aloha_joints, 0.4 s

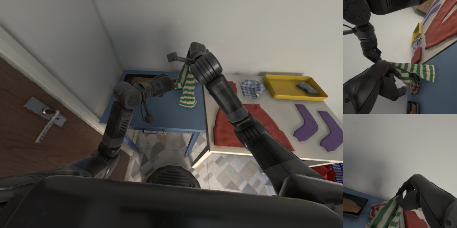R joints 51 12 -42 111 -3 -83 57, 574 -25 1068, 55 22 -80, 83 -14 54, 0, tips 13 41 123, 18 50 123, 6 45 63, -10 43 56, -22 41 51. L joints 21 13 -19 128 31 -71 -35, 471 56 977, 63 -10 -77, -35 85 -39, 12, tips 15 -28 124, 16 -67 125, 6 -44 75, -10 -40 66, -21 -39 60. Torso joints 296. Base. Head 5 55. Camera 82 6 1373, 54 5 -84, 9 -100 0
[0.372, 0.223, -0.333, 2.227, 0.540, -1.244, -0.611, 0.13, 0.015, -0.028, 0.124, 0.016, -0.067, 0.125, 0.006, -0.044, 0.075, -0.010, -0.040, 0.066, -0.021, -0.039, 0.060, 0.887, 0.205, -0.739, 1.940, -0.058, -1.450, 0.999, 0.00, 0.013, 0.041, 0.123, 0.018, 0.050, 0.123, 0.006, 0.045, 0.063, -0.010, 0.043, 0.056, -0.022, 0.041, 0.051, 0.296, 0.000, 0.000, 0.000, 0.087, 0.958]

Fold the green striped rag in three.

[0.420, 0.213, -0.268, 2.185, 0.637, -1.300, -0.375, 0.15, 0.015, -0.026, 0.124, 0.016, -0.067, 0.125, 0.006, -0.044, 0.075, -0.010, -0.040, 0.067, -0.021, -0.039, 0.060, 0.885, 0.205, -0.739, 1.939, -0.058, -1.449, 1.000, 0.00, 0.016, 0.053, 0.118, 0.019, 0.041, 0.119, 0.006, 0.045, 0.063, -0.010, 0.043, 0.056, -0.022, 0.042, 0.051, 0.296, 0.000, 0.000, 0.000, 0.087, 0.957]
